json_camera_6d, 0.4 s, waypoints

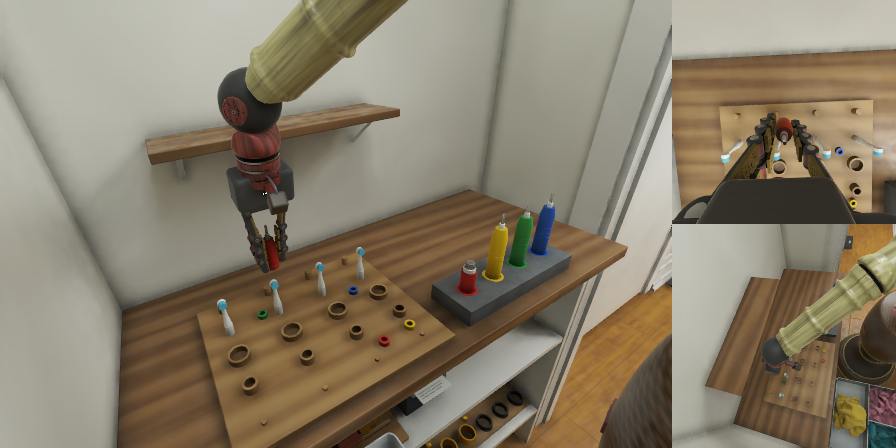R -120 56 600, -3 78 62, 87 -29 40, 24. Base. Camera 432, -7 -88 -47
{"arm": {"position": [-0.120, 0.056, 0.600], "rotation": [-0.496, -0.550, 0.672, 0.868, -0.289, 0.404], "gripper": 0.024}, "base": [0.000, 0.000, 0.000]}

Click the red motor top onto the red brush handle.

{"arm": {"position": [0.029, 0.030, 0.566], "rotation": [-0.495, -0.548, 0.674, 0.868, -0.291, 0.402], "gripper": 0.001}, "base": [0.000, 0.000, 0.000]}
